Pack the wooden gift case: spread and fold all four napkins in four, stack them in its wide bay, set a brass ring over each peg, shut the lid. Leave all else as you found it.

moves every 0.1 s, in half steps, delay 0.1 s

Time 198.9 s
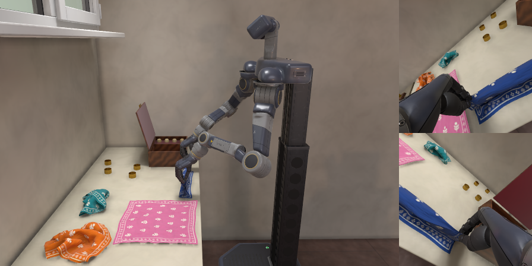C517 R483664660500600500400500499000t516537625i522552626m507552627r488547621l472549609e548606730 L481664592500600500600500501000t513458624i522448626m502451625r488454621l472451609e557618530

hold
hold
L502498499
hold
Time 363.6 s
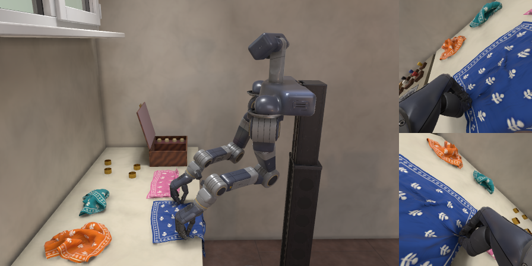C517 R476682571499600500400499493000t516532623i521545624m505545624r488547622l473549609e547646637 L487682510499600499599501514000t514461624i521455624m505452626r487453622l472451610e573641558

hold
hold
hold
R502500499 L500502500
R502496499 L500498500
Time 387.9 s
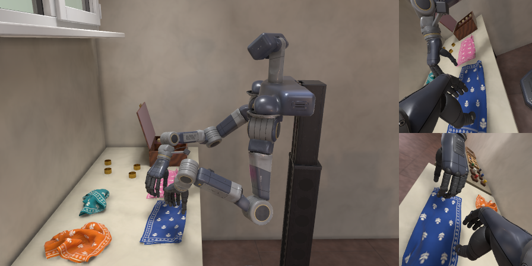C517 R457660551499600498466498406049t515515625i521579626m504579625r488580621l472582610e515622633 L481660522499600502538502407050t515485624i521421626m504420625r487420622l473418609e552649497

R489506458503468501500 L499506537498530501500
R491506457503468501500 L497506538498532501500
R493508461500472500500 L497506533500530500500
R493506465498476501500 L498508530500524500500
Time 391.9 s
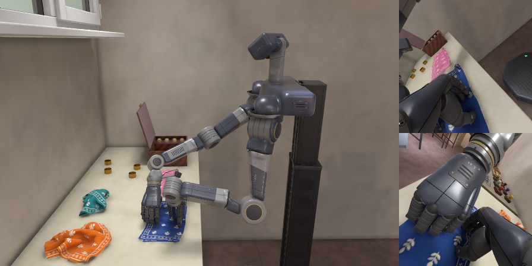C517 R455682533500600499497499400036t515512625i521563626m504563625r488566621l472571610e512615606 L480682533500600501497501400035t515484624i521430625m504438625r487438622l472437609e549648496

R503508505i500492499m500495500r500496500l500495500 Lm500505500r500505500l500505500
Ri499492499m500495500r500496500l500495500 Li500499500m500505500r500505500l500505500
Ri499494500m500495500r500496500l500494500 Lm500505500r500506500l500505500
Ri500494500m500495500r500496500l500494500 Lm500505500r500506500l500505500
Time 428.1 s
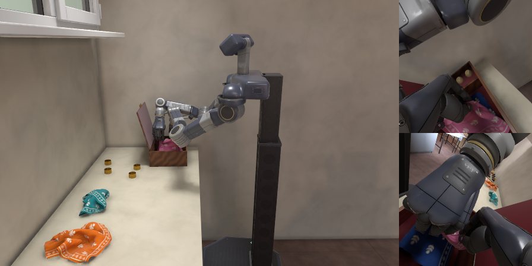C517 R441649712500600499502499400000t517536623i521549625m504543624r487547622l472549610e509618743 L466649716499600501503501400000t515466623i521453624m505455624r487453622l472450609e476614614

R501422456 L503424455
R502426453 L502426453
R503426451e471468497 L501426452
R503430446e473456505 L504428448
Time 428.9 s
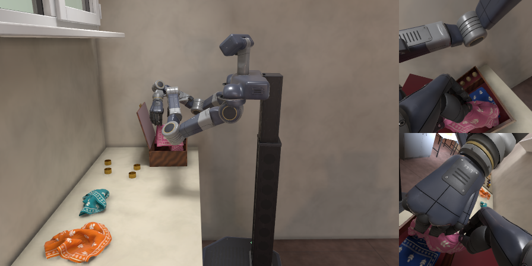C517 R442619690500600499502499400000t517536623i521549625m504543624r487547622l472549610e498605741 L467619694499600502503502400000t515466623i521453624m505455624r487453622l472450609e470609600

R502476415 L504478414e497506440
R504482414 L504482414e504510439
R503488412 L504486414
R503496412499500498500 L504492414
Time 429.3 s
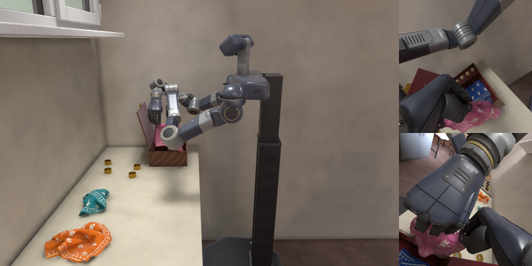C517 R442614671500600499502499400000t517536623i521549625m504543624r487547622l472549610e491602733 L467615675499600502503502400000t515466623i521453624m505455624r487453622l472450609e471611586

R502506415499500489500 L502498415
R502516419500500482500 L501500418
R502526424500500475500e470492444 L502502424
R502530428500500470500e472492440 L504502427
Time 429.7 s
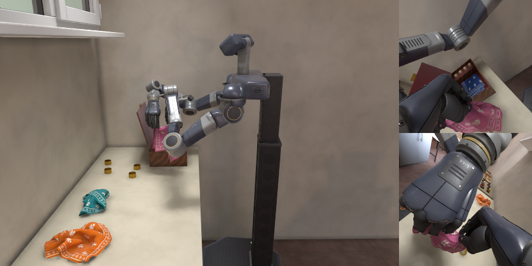C517 R443617653510599499502499400000t517536623i521549625m504544624r487547622l472549610e485601722 L467614657499600502503502400000t515466623i521453624m505455624r487453622l472450609e476616574

R503530430499500469500e476494434 L503502430
R505532429500500470500e478494430 L503502430
R508532430500500470500 L503502430e528504442
R510530434500500470500 L504502435e527494436
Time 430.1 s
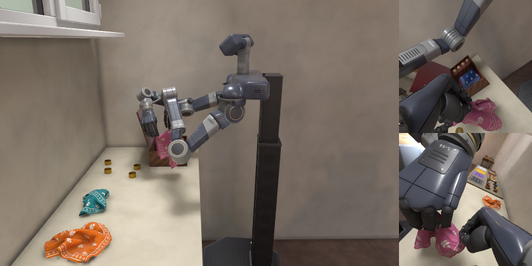C517 R444624637533594500502499400000t517541622i521548625m504544624r487547622l472549610e480600707 L468615642500600502502502400000t515466623i521453624m505455625r487453622l472450609e482619563

R511526444500500475500 L504502444e525494446
R511522458500500479500t503530483 L504502457e523494458
R507516471499500485500 L503500471e516490466
R505510484498500492500 L503498485e509490479
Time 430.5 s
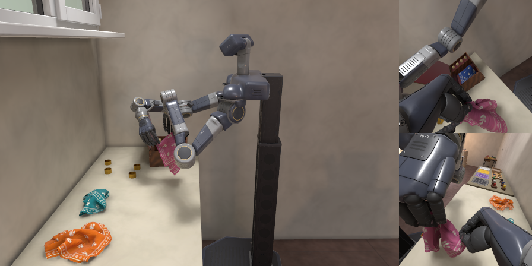C517 R447629626551586500502499400000t517541622i521548625m504544624r487547622l472549610e479599695 L468616630500600502503502400000t515466623i521453624m505455625r487453622l472450609e488618552

R504504495 Le502496492
L503498501
hold
hold
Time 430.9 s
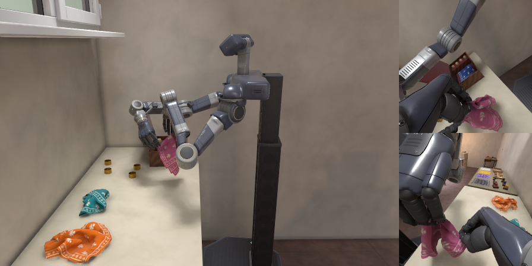C517 R447630624553585500502498400000t517541622i521548625m504544624r487547622l472549610e479599694 L468616628500600501502501400000t515466623i521453624m505455625r487453622l472450609e488618551

hold
hold
hold
hold
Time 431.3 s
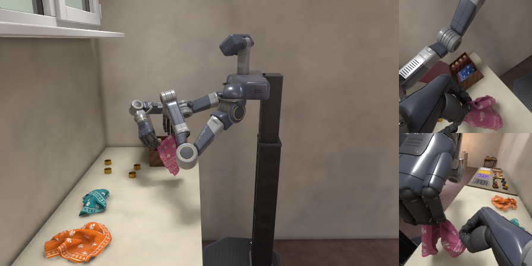C517 R447630624553585500502498400000t517541622i521548625m504544624r487547622l472549610e479599694 L468616628500600501502501400000t515466623i521453624m505455625r487453622l472450609e488618551

hold
hold
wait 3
R504498503502500499500
Rt502523488i498486493m501498497r499505501l499504501
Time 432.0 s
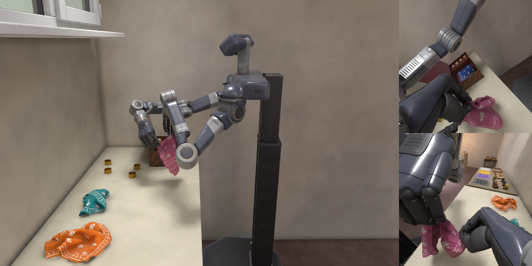C517 R447630624553585500502499400000t517541622i521548625m504544624r487547622l472549610e479599694 L468616628500600501502501400000t515466623i521453624m505455625r487453622l472450609e488618551

R503500501500500500500t499498499i500508501m500519503r499521502l497517503
Rt498473503i502530502m500537504r499531502l500528502
Rt497466503i500535500m500538502r500529500l501531499
Rt499469503m500524498r502515498
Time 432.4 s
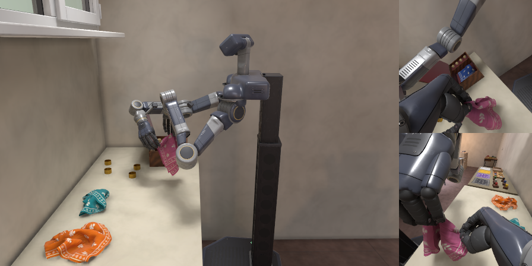C517 R447630624553585500502499400022t516530623i522565627m504569628r486571624l470570613e479599693 L468616628500600501502501400000t515466623i521453624m505455625r487453622l472450609e488618551

Rt499485500m500510497r501509498l502509498
Rt500495500r501506498l501505498
Rr500505499
Rl500503499
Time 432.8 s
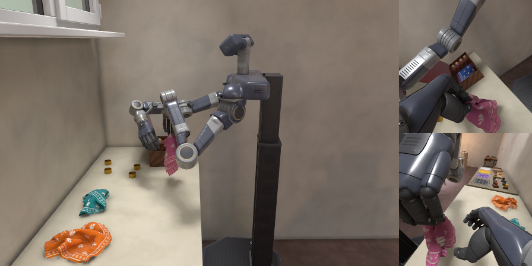C517 R447630624553585500502499400063t515508624i521586626m504586625r488584622l472586610e479599694 L468616628500600501502501400000t515466623i521453624m505455625r487453622l472450609e488618551

Ri500499500
hold
hold
hold
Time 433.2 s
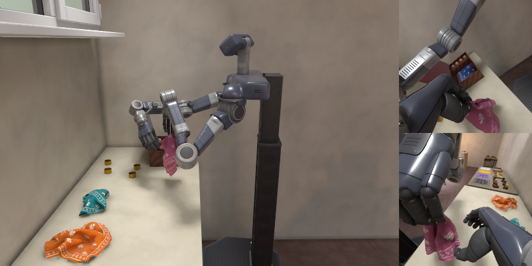C517 R447630624553585500502499400063t515508624i521585626m504586625r488586622l472588609e479599694 L468616628500600501502501400000t515466623i521453624m505455625r487453622l472450609e488618551

hold
hold
hold
hold
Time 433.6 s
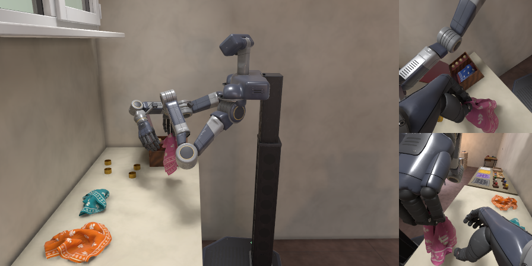C517 R447630624553585500502499400062t515508624i521585626m504586625r488586622l472588609e479599694 L468616628500600501502501400000t515466623i521453624m505455625r487453622l472450609e488618551

hold
hold
hold
hold
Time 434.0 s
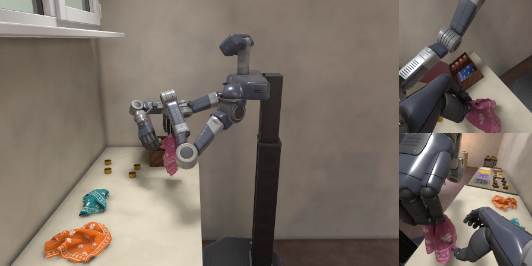C517 R447630624553585500502499400062t515508624i521585626m504586625r488586622l472588609e479599694 L468616628500600501502501400000t515466623i521453624m505455625r487453622l472450609e488618551

hold
R504498503
R503498505
hold
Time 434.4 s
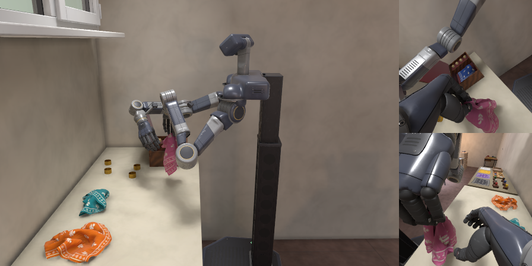C517 R447630624553585500502499400062t515508624i521585626m504586625r488586622l472588609e479599694 L468616628500600501502501400000t515466623i521453624m505455625r487453622l472450609e488618551

hold
R504500503
hold
hold
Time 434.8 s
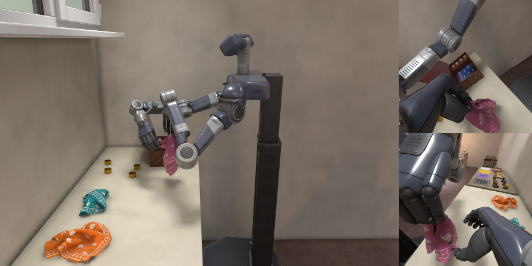C517 R447630625553585500502499400062t515508624i521585626m504586625r488586622l472588609e479599694 L468616628500600501502501400000t515466623i521453624m505455625r487453622l472450609e488618551

hold
hold
hold
hold
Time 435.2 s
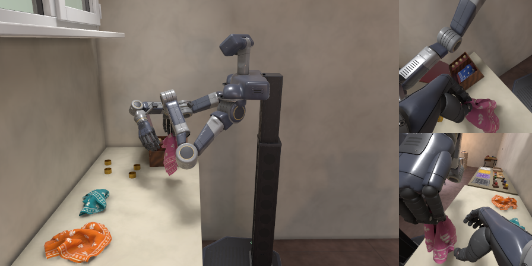C517 R447630625553585500502499400062t515508624i521585626m504586625r488586622l472588609e479599694 L468616628500600501502501400000t515466623i521453624m505455625r487453622l472450609e488618551

hold
hold
hold
hold
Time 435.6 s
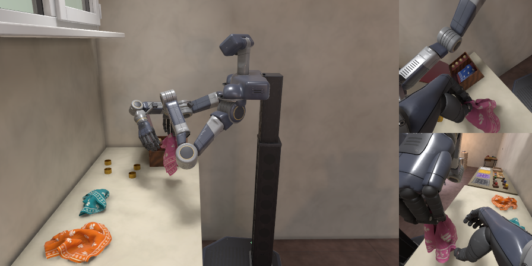C517 R447630625553585500502499400062t515508624i521585626m504586625r488586622l472588609e479599694 L468616628500600501502501400000t515466623i521453625m505455625r487453622l472450609e488618551

hold
hold
hold
hold
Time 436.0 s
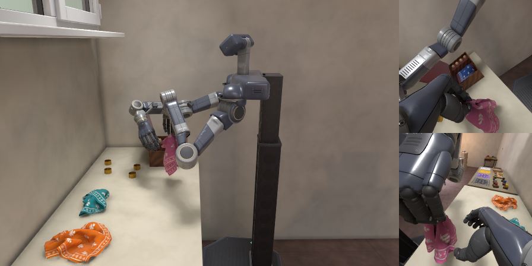C517 R447630625553585500502499400062t515508624i521585626m504586625r488586622l472588609e479599694 L468616628500600501502501400000t515466623i521453625m505455625r487453622l472450609e488618551

hold
hold
hold
hold
hold
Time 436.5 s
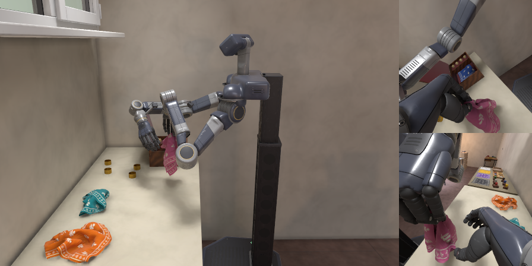C517 R447630625553585500502499400062t515508624i521585626m504586625r488586622l472588609e479599694 L468616628500600501502501400000t515466623i521453625m505455625r487453622l472450609e488618551

R502498504t500501500m500499500r500499500l500499500 L503500501
R497496506499502503500t500505500i500496500m500495500r500495500l500494500 L502506499
R490492510499504507500 L501514497
R479490516499508512500t500505500i500496500m500495500r500495500l500495500 L501522493
R474488519500512516500t500504500i500495500m500495500r500495500l500496500 L502530487
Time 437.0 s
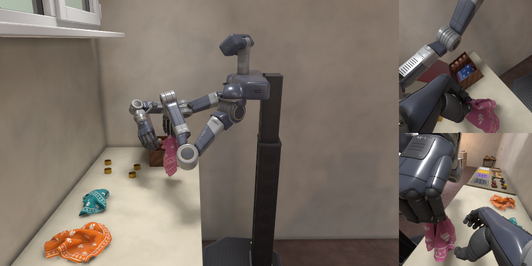C517 R445629626550587499500499400055t515512625i521582626m504581625r488582622l472582609e479599696 L468618628500600501502501400000t515466623i521453625m505455625r487453622l472450609e491620551

R476490522500514518500t500504500i500495500m500495500 L500540479
R481494524501518520500t500504500 L498546471
R485500524503520519500t500509499i500495499 L499548464
R490504524502520517500t500502500i500499500 L498548458500498500500
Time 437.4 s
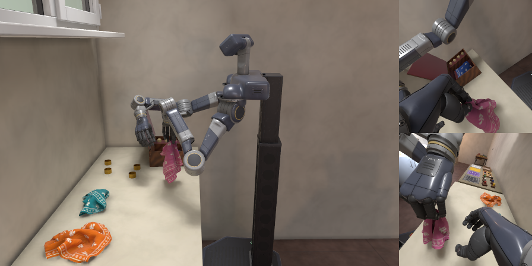C517 R438628631536593494486499401043t515518624i521576626m504576625r488577622l472579609e480601705 L467629621500600501502501400000t515466623i521453625m505455625r487453622l472450609e501628549

R495506521503522514500 L497550452e558530489
R496508518503522514500 L495550448498498501500e556526490
R500506516503520514500t500498500 L492548447498496501500e554524496
R503506514504520512500 L493548449500496500500
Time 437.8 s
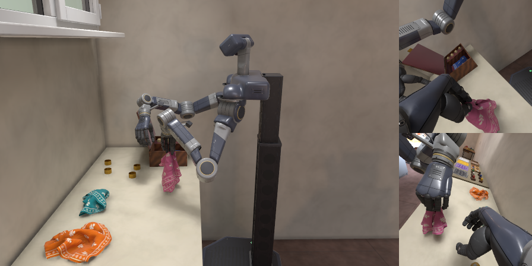C517 R436630635524597491470499404043t515518624i521576626m504576625r488577622l472579609e483606713 L466640610500600501505501400000t515466623i521453625m505455625r487453622l472450609e514635548

R507510512504520512500e515512533 L491550450500496500500
R508510511504520512500 L490550451500496500500
R508510511504518512500 L487550450498496501500
R510512510505518509500 L487550450498494501500
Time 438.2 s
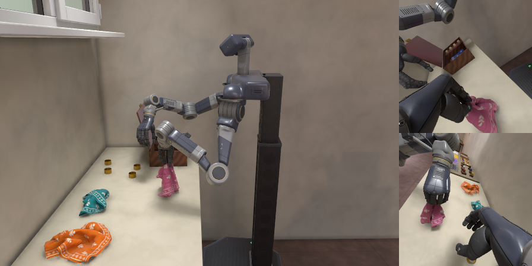C517 R437632637515598491458499409044t515517624i521576626m504576625r488577622l472579609e487609720 L463650600500600502508502400000t515466623i521453625m505455625r487453622l472450609e524639550

R512512510505518509500 L487548450
R512510510505516509500 L487548450500494500500
R511510508505516509500 L486548448500494500500
R513512507506518508500 L488546448498494501500e515498494
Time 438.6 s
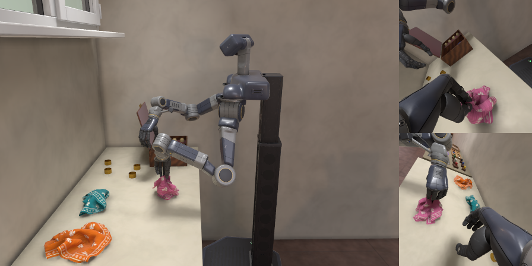C517 R438635639508599493447498415044t515517624i521576626m504576625r488577622l472579609e490612724 L460661589500600502512502401000t515466623i521453625m505455625r487453622l472450609e529641551

R512512505506518508500 L490546447498494501500
R512512505506516506500 L490544447498494501500
R510510506506516506500 L492540452500494500500
R509510504505514504500 L493532458500494500500
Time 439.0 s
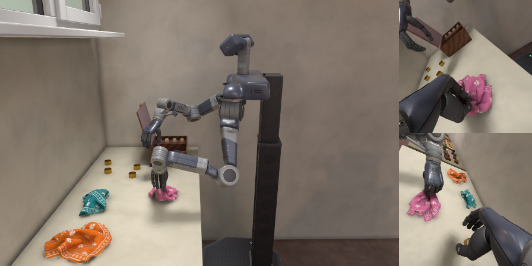C517 R440637640502600497436499423044t515517624i521576626m504576625r488577622l472579609e492613725 L457671577500600501516502401000t515466623i521453625m505455625r487453622l472450609e531641550

R508506502502510504500 L495524469
R507504501502506504500 L497516477498496501500
hold
L501500497
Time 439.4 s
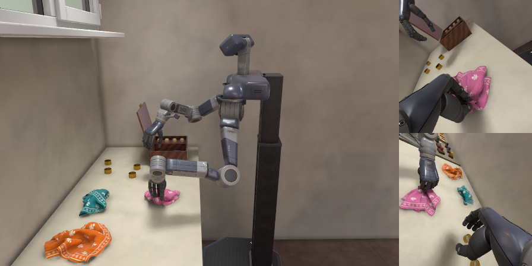C517 R441639640499600499431499428044t515517624i521576626m504576625r488577622l472579609e493615725 L456676570500600501519502402000t515466623i521453625m505455625r487453622l472450609e532640550

R504498503500500500500
hold
R501498502
hold
L502498504
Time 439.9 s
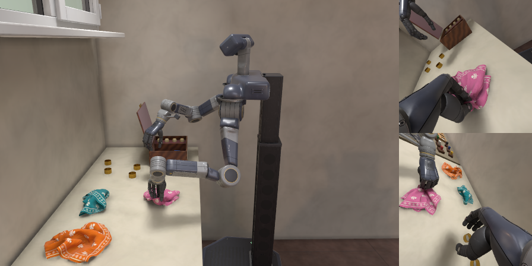C517 R441639640499600499431499428044t515517624i521576626m504576625r488577622l472579609e493614725 L456676570499600501520501402000t515466623i521453625m505455625r487453622l472450609e532640550

L503498505
hold
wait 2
Lt504467484i497520489m500508494r500499500l500500501
Lt502478492i499507496m500499498r499493501l499494501
